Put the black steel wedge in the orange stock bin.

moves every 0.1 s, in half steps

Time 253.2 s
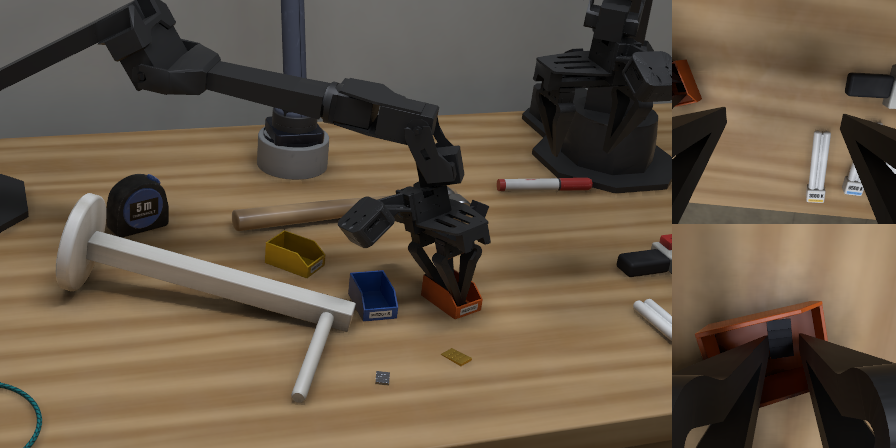C528 R545667519522597488547479415018 L580626539501600502596498529066

R500494500
R506480499500498498500
R511460498499498496500
R512430498497500491500
R512396498496500485500
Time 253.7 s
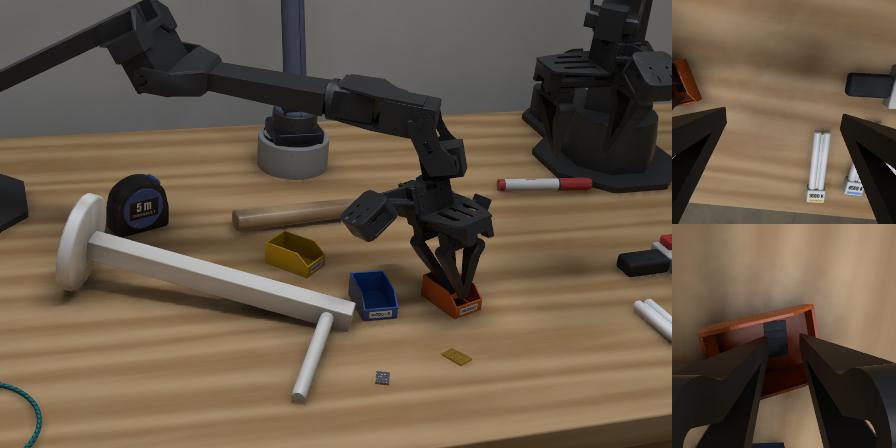C528 R545665519521597488548479415018 L580626539501600502596498529066

R508372499497500483500
R504346503497500483540
R499340504495500483540
R499350506495500481540
R499382506495500483535
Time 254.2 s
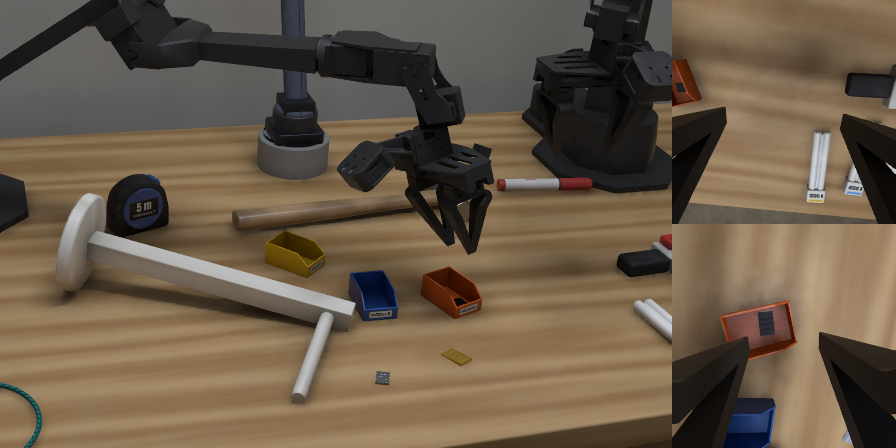C528 R544648519526596487547475415045 L580626539501600502596498529066

hold
R499442504
hold
hold
hold
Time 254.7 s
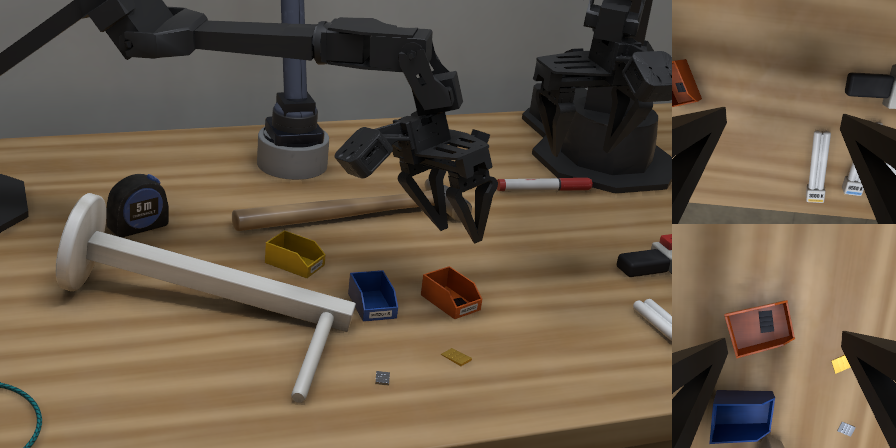C528 R543646520526596486546475415066 L580626539501600502596498529066

hold
hold
hold
hold
hold
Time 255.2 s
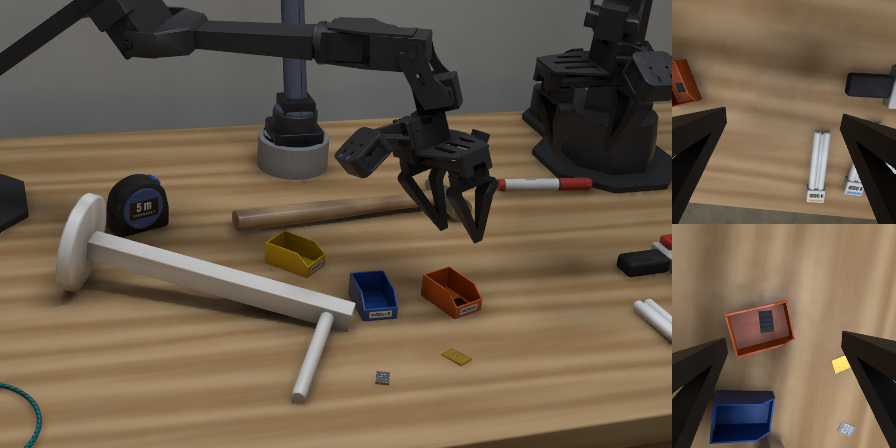C528 R543646520526596486546475415066 L580626539501600502596498529066

hold
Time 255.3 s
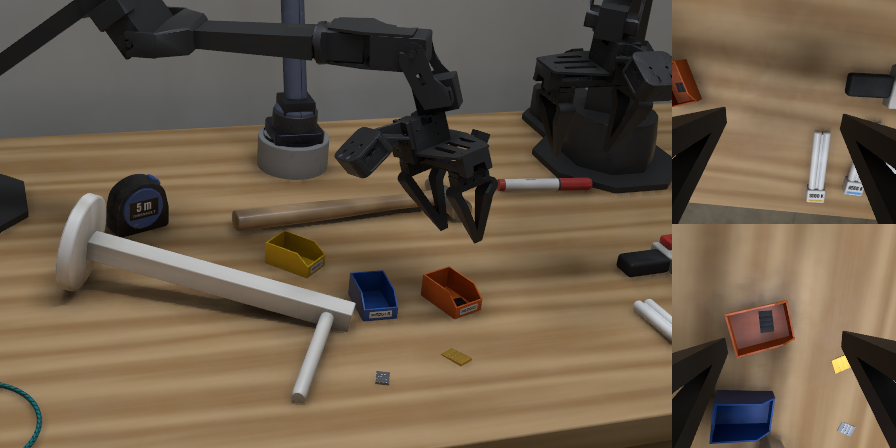C528 R543646520526596486546475415066 L580626539501600502596498529066

hold
hold
hold
hold
hold
hold
hold
hold
hold
hold
hold
hold
hold
hold
hold
hold
hold
hold
hold
hold
hold
hold
hold
hold
hold
hold
hold
hold
hold
hold
hold
hold
hold
hold
hold
hold
hold
hold
hold
hold
hold
hold
hold
hold
hold
hold
hold
hold
hold
hold
hold
hold
hold
hold
hold
hold
hold
hold
R506448501
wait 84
done
